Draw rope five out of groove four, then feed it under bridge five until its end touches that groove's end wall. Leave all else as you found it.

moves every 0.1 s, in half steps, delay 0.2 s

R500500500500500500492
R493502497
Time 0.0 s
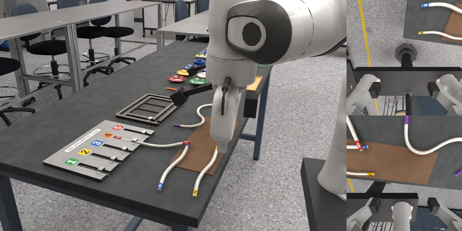C525 R539595493500600500525500597080e642493461 L527576388500600500525500597080e592493292

R484504493500502500484
R467508484500504500500
R449510477500506500491
R432516468500506500500
R422518463500506500492
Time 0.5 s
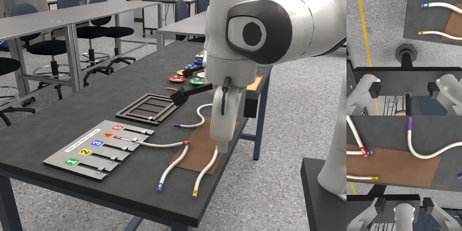C525 R534597490500600500527500596056e639493461 L527576388500600500525500597080e592493292

R416518461500506500500
R414518461500506500492
R414520461501506502500
R415522460499506503495
R415524460499506503500
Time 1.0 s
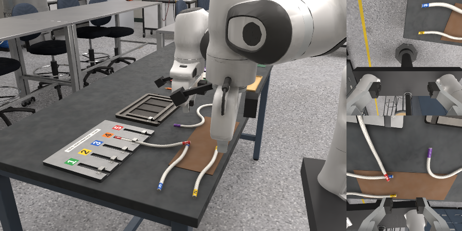C525 R511602480501600500533499594039e618495465 L527576388500600500525500597080e592493292

R416528461501506502500
R423532464500506500500
R434532472498504501500
R452526478499504503500
R467516484499504503500
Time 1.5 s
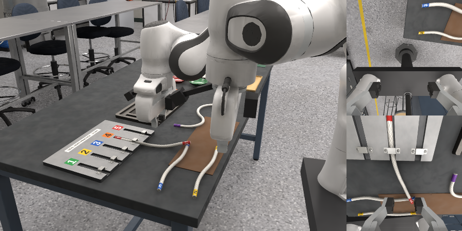C525 R491608470501600500539499592034e597504467 L527576388500600500525500597080e592493292

R483508494
R495506499
R500504500
hold
hold
